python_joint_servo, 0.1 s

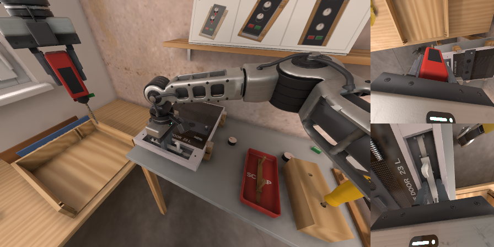R joints 98 1 -102 82 -80 79 16, 421 67 78, 0 0 -100, -89 45 0, 22. L joints 138 47 -119 83 -61 102 -109, 451 302 310, 0 0 -100, 65 -76 0, 42. Torso joints 394. Base. Head 0 40. Camera 125 0 427, 76 0 -64, 0 -100 0
right.servo_j([1.718, 0.018, -1.785, 1.427, -1.396, 1.381, 0.278])
right.gripper.move(0.022)
left.servo_j([2.403, 0.827, -2.080, 1.451, -1.058, 1.779, -1.898])
left.gripper.move(0.042)
torso.move(0.394)
base.move(0.000, 0.000, 0.000)
head.move(0.000, 0.700)

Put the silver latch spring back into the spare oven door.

right.servo_j([1.728, 0.020, -1.778, 1.429, -1.389, 1.390, 0.278])
right.gripper.move(0.030)
left.servo_j([2.405, 0.827, -2.079, 1.451, -1.058, 1.781, -1.898])
left.gripper.move(0.032)
